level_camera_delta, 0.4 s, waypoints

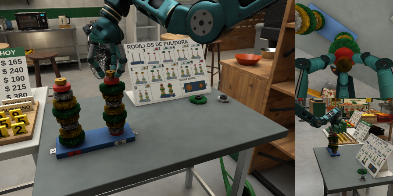R -119 201 630, 0 100 0, 91 0 41, 38, tips 0 -28 152, 24 14 152, -23 13 152. Base. Camera 452, -1 42 91, 100 2 0

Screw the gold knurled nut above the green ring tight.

R500501501500500500501t500501500i500500500m500500500 B500500500
